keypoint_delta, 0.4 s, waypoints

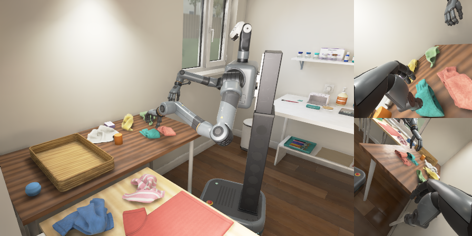R -3 537 1791, 0 100 -1, -56 -1 -83, 40, tips 17 18 124, 26 76 124, 6 75 125, -15 75 121. L -138 538 1305, -21 94 25, 61 33 -72, 51, tips 17 -13 124, 27 -80 124, 6 -80 124, -16 -81 121. Base. Camera 1378, 1 36 93, 100 -2 0

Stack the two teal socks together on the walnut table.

R500500500t500500500i500500500m500500500r500500500 L509549484488502516487480527t500505500i500495500m500495500r500495500 B500500500
